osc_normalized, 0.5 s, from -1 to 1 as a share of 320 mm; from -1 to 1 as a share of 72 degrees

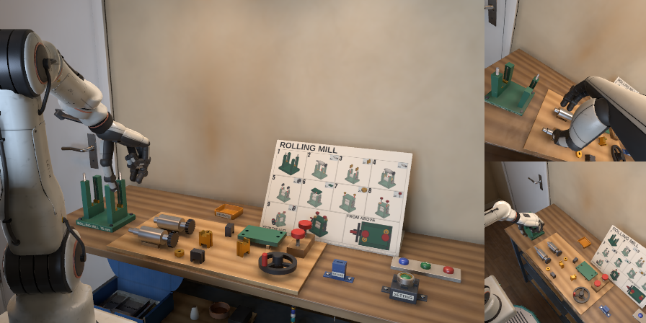R 508 187 197, 2 0 -100, 99 -13 2, 61, tips 22 25 177, 33 108 178, 9 108 178, -15 57 94, -31 55 85. Base. Camera -454 -642 609, 87 41 -28, 43 -90 0

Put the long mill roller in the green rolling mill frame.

[0.033, -0.228, -0.224, -0.276, -0.061, -0.034, 0.09, 0.000, 0.000, 0.000, 0.000, 0.000, 0.000, 0.000, 0.000, 0.000, 0.000, 0.000, 0.000, 0.000, 0.000, 0.000, 0.000, 0.000, 0.000]
